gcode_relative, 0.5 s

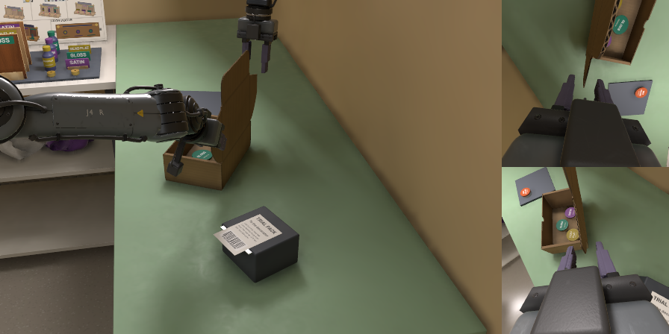R 414 -114 1034, 36 66 -66, 88 -48 0, 40. L 573 179 1079, -9 -15 -98, -88 48 0, 40. Camera 287 -1164 1637, 17 83 -54, 98 -20 1

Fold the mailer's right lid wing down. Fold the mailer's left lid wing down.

T1 G91 G1 X9.7 Y19.4 Z-19.0 A0.0 B0.0 C0.0 S0.0
T2 G91 G1 X-3.0 Y-4.6 Z-28.1 A0.0 B0.0 C0.0 S2.7
